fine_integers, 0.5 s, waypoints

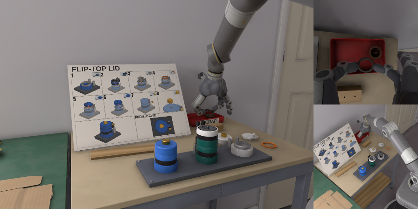R 790 -361 52, 33 -19 -93, -17 -98 14, 37, tips 0 -31 158, 30 96 176, 0 29 160, -30 95 176. Base. Camera 93 319 303, 84 -50 -22, -51 -86 0
78984,-36066,5188,29219,-2109,5183,3716,0,-3108,15796,3034,9577,17594,0,2937,15987,-3035,9515,17630,0,0,0

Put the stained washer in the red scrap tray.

78986,-36039,3745,29204,-2119,5220,2264,0,-2519,15515,3034,9542,17610,0,1956,15604,-3034,9555,17629,20,1,1
